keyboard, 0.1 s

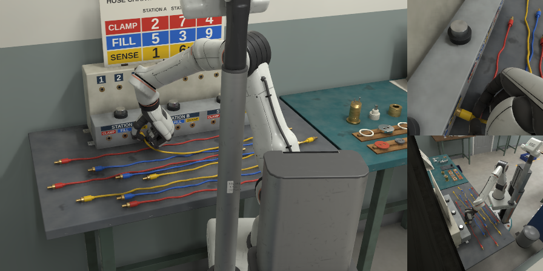R -192 900 1559, -53 83 17, 83 47 31, 0, tips 23 55 154, 27 76 157, 9 64 89, -15 61 80, -31 59 72. Base. Camera 926, 1 49 87, 100 -2 0

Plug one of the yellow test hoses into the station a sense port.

> thumb -1 -11 4 index -2 11 4 middle 0 -1 6 ring 1 -3 4 little 0 -1 2
